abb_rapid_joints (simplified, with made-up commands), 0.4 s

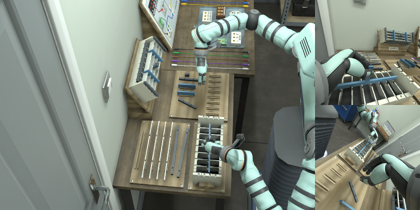R joints 77 66 -50 95 140 -88 -21, 519 -170 172, 0 0 -100, -1 100 0, 14, tips 12 26 104, 18 53 106, 3 53 105. L joints 24 50 -21 134 49 -56 100, 469 106 114, 16 -81 -56, -99 -13 -9, 0, tips 12 -32 104, 17 -45 106, 3 -45 105. Torso joints 183. Base. Camera 462 1104 1523, 13 -63 -76, -99 -14 -6
T_ROB_R: MoveAbsJ [77.2,65.8,-50.1,95.0,140.2,-88.1,-20.9], v10, fine, tool0;
T_ROB_R: g_MoveTo 14.3;
T_ROB_R: Set_thumb [12.5,25.8,104.1];
T_ROB_R: Set_index [18.0,52.6,105.6];
T_ROB_R: Set_middle [3.5,52.8,105.4];
T_ROB_L: MoveAbsJ [23.6,50.2,-21.4,133.8,48.9,-55.5,99.8], v10, fine, tool0;
T_ROB_L: g_MoveTo 0.4;
T_ROB_L: Set_thumb [12.3,-32.2,104.3];
T_ROB_L: Set_index [16.9,-45.4,105.6];
T_ROB_L: Set_middle [3.2,-45.0,104.7];
Set_torso [182.8];
Set_base [0.0,0.0,0.0];

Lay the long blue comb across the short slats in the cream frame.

T_ROB_R: Set_thumb [12.4,25.3,104.1];
T_ROB_R: Set_middle [3.2,53.1,105.5];
T_ROB_L: MoveAbsJ [21.9,50.5,-21.9,131.3,49.3,-46.8,93.7], v30, fine, tool0;
T_ROB_L: g_MoveTo 0.0;
T_ROB_L: Set_thumb [12.1,-37.6,102.6];
T_ROB_L: Set_index [16.9,-42.8,104.0];
T_ROB_L: Set_middle [3.4,-42.2,103.4];
